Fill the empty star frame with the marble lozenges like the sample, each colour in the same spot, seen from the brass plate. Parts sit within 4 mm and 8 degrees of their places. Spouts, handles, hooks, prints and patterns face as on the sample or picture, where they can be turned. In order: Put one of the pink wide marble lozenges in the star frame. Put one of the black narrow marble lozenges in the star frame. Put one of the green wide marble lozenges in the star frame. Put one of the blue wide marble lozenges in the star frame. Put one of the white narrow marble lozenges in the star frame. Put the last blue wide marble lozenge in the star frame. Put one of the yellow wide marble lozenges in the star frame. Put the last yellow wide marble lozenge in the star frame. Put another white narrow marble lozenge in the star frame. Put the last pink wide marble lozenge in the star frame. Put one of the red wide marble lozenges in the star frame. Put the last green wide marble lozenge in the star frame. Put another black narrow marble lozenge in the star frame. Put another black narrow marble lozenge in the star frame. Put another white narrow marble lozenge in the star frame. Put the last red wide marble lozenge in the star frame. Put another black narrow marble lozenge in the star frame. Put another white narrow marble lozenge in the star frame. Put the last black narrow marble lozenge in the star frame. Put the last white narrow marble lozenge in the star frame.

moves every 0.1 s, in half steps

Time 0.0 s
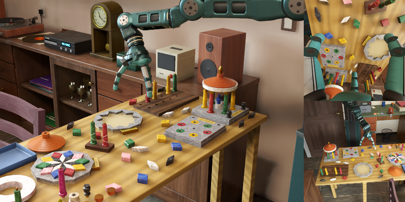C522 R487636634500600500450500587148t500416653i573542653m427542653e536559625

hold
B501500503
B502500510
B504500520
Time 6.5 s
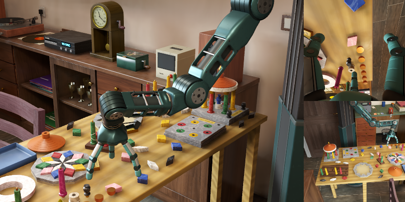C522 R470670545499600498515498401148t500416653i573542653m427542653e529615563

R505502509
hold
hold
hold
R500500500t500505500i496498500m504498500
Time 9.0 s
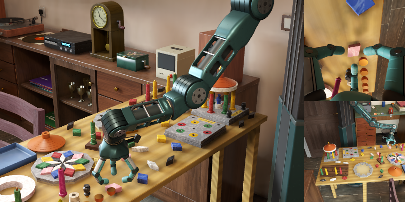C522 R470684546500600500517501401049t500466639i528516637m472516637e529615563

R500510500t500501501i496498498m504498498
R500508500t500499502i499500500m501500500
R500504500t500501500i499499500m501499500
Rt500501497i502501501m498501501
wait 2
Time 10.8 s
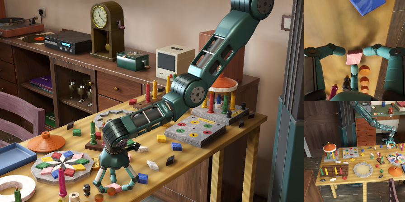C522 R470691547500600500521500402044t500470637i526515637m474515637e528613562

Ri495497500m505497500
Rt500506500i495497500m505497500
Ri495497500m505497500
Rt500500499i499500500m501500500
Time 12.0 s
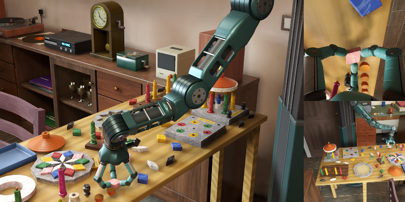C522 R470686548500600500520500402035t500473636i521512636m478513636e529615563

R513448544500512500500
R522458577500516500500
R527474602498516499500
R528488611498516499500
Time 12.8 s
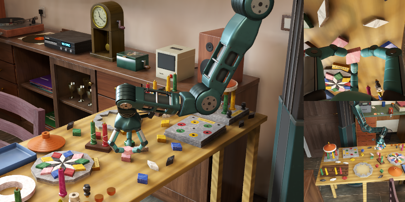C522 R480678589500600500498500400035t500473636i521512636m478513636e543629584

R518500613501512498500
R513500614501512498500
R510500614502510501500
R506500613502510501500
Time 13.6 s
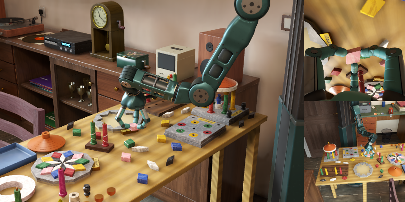C522 R482679638500600500484500401035t500473636i521512636m478513636e543629601

R494500614i495495497m505495497
R490500613500504500500i495495497m505495497
R490502608i495495496m505495496
R490506595i495495496m505495496
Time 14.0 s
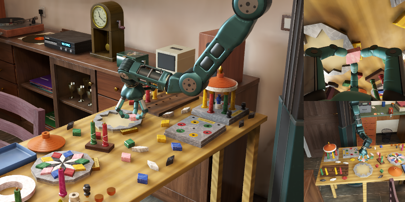C522 R481679661500600499482499402035t500473636i521512636m478513636e537624613

R492512573i495495496m505495496
R494514549i495495497m505495497
R497514526t500506497i496495497m504495497
R498510509i496495497m504495497
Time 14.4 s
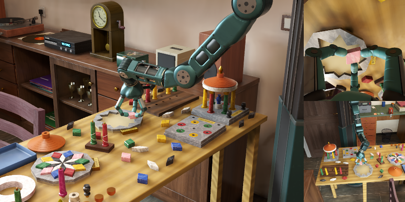C522 R479682671500600499482499402035t500473636i521512636m478512636e533619620

R500504500i496495497m504495497
R501502498i496495497m504495497
Ri496495497m504495497
R500500500i496495497m504495497
Ri496495497m504495497
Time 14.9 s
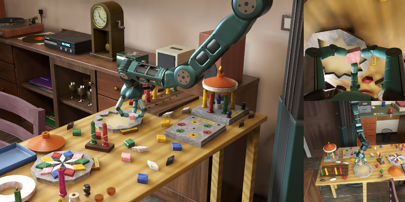C522 R479683671500600500482500402035t500473636i521512636m478512636e533619620

R500502500502508501500i496495497m504495497
R499506502502520501500i496495497m504495497
R497512500500522500500i496495497m504495497
R498518499i496495497m504495497
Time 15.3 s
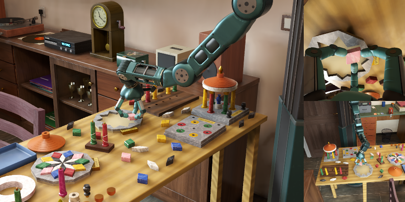C522 R479684671499600500472500404035t500473636i521512636m478512636e531617620

R500522500i496495497m504495497
R500520500i496495497m504495497
R501514498i496495497m504495497
Ri496495497m504495497
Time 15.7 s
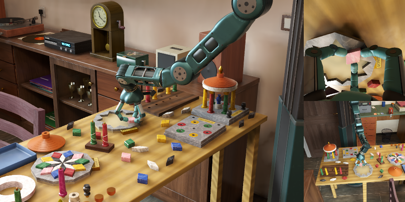C522 R479688671500600500471500404035t500473636i521512636m478512636e530616621

R503504500i496495497m504495497
Ri496495497m504495497
Ri496495497m504495497
Ri496495497m504495497
Ri496495497m504495497
Rt500503499i498497499m502497499
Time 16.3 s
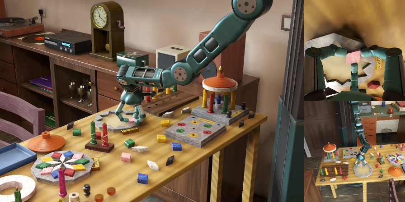C522 R479689671500600500471500404035t500473636i521512636m478513636e530616621

Rt500499500i499500500m501500500
Ri501501500m499501500
R500500500500502500500t500498500i502501500m498501500
Rt500498500i503502500m497502500
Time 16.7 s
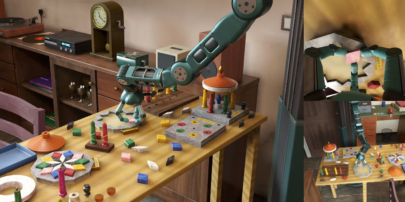C522 R480689671500600500470500405037t500471636i522513636m478513636e530616621

Rt500497500i503502500m497502500
Rt500499500i503502500
Rm498501500
hold
hold
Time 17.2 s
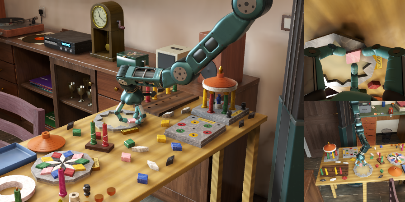C522 R480689671500600500470500405044t500469636i526515636m474515636e530616621

R501482498
R502466494i497498499m503498499
R513462469500496500500i499499500m502499500
R525470441501490498500t500499500m501499499
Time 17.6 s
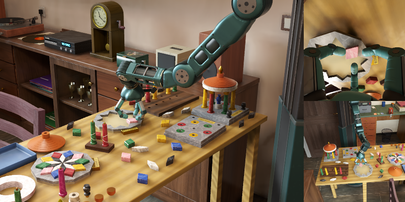C522 R480683668499600500471500404041t500469636i524514636m476514636e533619618

R539482418501488498500t500503499i496498499m504498499
R543490406498488499500t500503500i500500501m500500501
R544498402498486499500i501500500m499500501
R543500400498486499500
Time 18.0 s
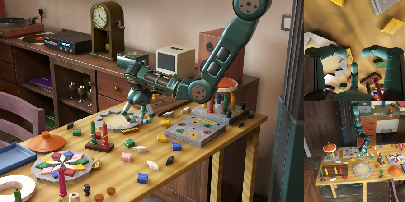C522 R489680649500600501480501402038t500472636i524514636m477514636e546629606

R543502403498486499500
R543502403498486499500
R543502403500486500500
R541500402500488500500
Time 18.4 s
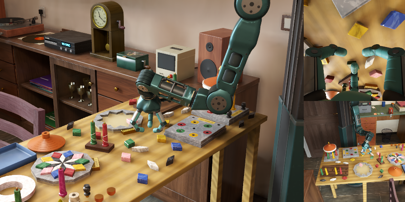C522 R498681629500600501490501400040t500472636i525514636m476514637e560635597

R543500403497488500500
R543502403497486500500
R543502403498486499500
R542504405498488499500
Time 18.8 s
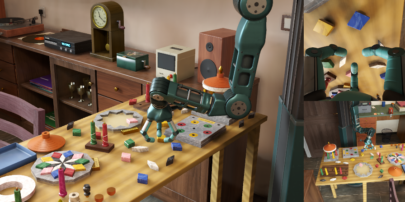C522 R508681608499600501500501400040t500472636i525514636m476514637e572637592

R537510414498488499500
R530516426498490499500
R519520448498492499500
R511522470
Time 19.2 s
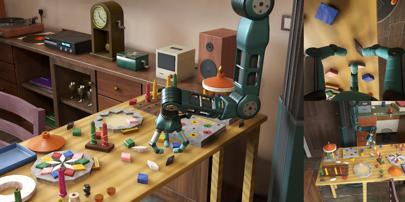C522 R514683592500600502508502400040t500472636i525514636m476514637e578637593

R506516487497498500500
hold
hold
hold
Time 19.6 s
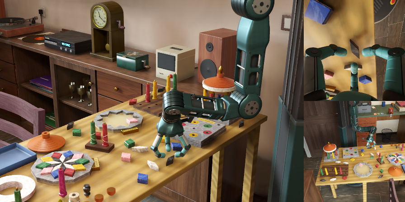C522 R515685591500600500509500400040t500472636i525514636m476514637e579637593

hold
hold
R497500500
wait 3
R500506503m501500500
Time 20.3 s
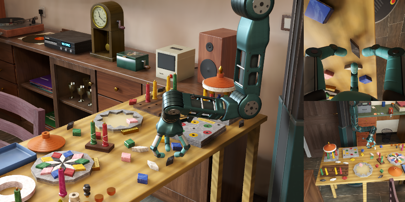C522 R515685591500600500509500400040t500472636i525514636m476514637e579637593

R500514503t500502499i497498499m504498498
R502522501t500502500i498499500m502499500
R502522501t500501500m501499500
R500518500500502500500t500503499i497498499m503498499
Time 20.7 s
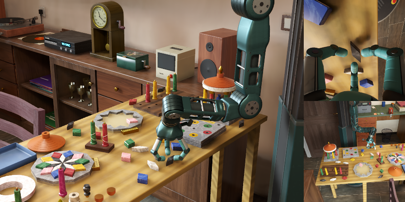C522 R515690591500600500508500400036t500474636i523513636m478513636e579637593

R500512500t500499500i499500500m501500500
R500506500t500502500i497498499m503498499
Rt500500501i500500501m499500501
Rt500501500i498499500m502499500
Ri501500501m499501501
Rt500502500i498499500m502499500
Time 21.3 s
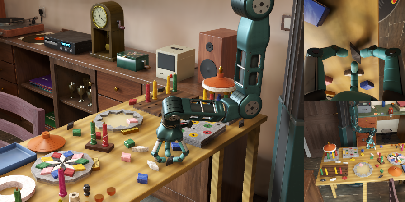C522 R515691591500600500508500400031t500475636i521512636m480512636e579637593

Rt500505501i496498501m504498501
Rm504498500
Rt500504500i496498500m504498500
Rt500504500i500500499m501500500
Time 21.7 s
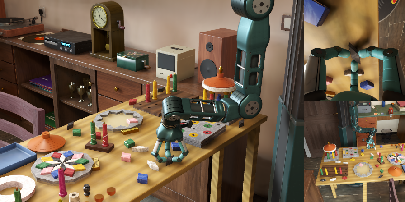C522 R515691591500600500508500400023t500481637i518510637m483510637e579637593

Rt500504500
Rt500499499i498499499m502499499
Rt500500498i495497498m504498497
R500498500t500501498i493496497m505497497
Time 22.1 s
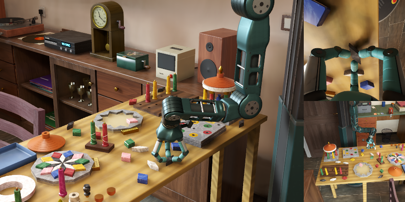C522 R515691591500600500508500400022t500481636i517510636m483510637e579637593

R500482500500498500500t500501499i496498498m504498498
R496462505500496500500
R483450524498490499500
R468448549500484500500
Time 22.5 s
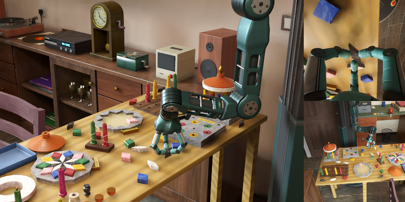C522 R512683595500600500513500401022t500481636i517510636m483510637e578637593

R452462572500480500500
R443478588500478500500
R440490596500476500500
R439498597503474500500t500502499i496497498m504497497
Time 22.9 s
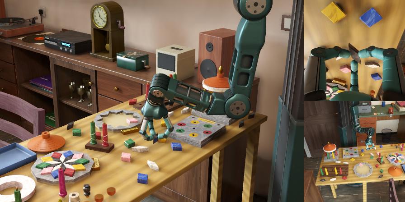C522 R501678613501600499529499404022t500481636i517510636m483510637e571636593

R439500597502474501500
R437500596502476501500
R437500596502476501500
R437500596502476501500m504497497
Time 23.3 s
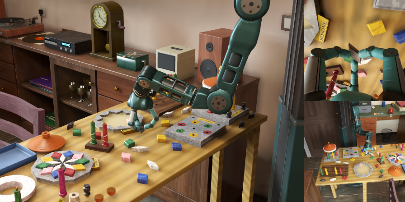C522 R487678634501600500546499411022t500481636i517510636m483510637e558634598

R437500596502476501500m504497497
R437502596502476501500m504497497
R437502596502474501500m504497497
R438502594500476503500m504497497
